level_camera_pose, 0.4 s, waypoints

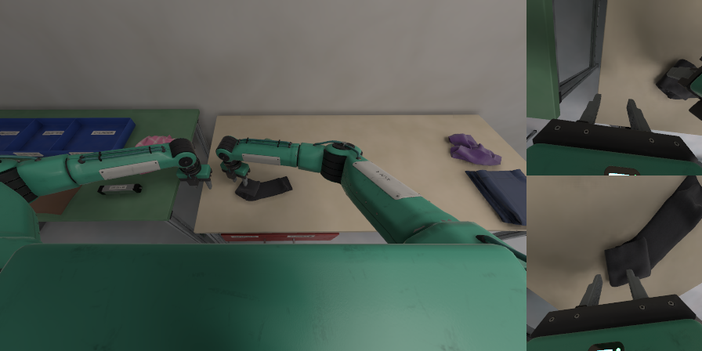R -104 685 405, 10 99 -5, 90 -11 -41, 46. L -248 633 352, 1 100 -1, 100 -1 -1, 49. Base. Head 0 57. Camera 1547, 0 84 54, 100 0 0
R474671351510599495590489459046 L438658338501600499600499499049 B500500500 E500500

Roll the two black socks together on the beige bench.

R480666348502600498594497466055
